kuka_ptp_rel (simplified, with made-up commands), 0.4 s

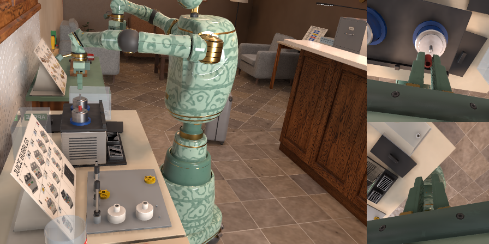R joints 122 80 -99 119 -123 129 -151, 359 -384 430, 0 0 -100, -57 -82 0, 14. L joints 98 -2 -104 53 131 -97 82, 553 -13 294, -1 0 -100, -2 -100 0, 12. Torso joints 375. Base. Camera 528 1486 762, -28 -88 -38, -96 26 10

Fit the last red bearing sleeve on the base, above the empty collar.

R: PTP_REL {A1 -0.01, A2 0.17, A3 -0.05, A4 -0.08, A5 -0.04, A6 -0.04, A7 -0.21}
L: PTP_REL {A1 -1.21, A2 -1.73, A3 -0.30, A4 -2.36, A5 -0.76, A6 0.59, A7 0.39}
L: GRIP(0.0)
